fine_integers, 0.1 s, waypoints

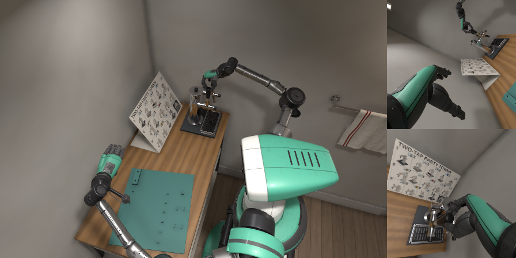R 406 -576 1128, 1 0 -100, 93 -36 1, 19, tips 15 28 124, 24 63 126, 9 62 125, -10 43 56, -22 41 51. L 642 28 1162, 42 -50 -76, 14 86 -49, 96, tips 15 12 123, 21 -106 124, 4 -106 125, -13 -107 122, -28 -104 102. Base. Camera 169 502 2084, 18 -62 -76, -95 -30 2
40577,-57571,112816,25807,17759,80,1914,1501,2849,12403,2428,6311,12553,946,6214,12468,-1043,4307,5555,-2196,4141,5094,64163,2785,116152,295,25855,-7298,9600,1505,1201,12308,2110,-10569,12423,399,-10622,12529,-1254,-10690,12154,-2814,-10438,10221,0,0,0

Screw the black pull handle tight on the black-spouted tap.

40599,-57366,113012,26365,16926,55,260,2305,6950,10403,2015,4141,11650,548,4303,11455,-1067,4343,5532,-2141,4115,5144,64125,2932,116043,267,25850,-7343,9600,1503,1199,12308,2111,-10566,12423,399,-10620,12530,-1255,-10691,12154,-2815,-10437,10222,-5,1,1
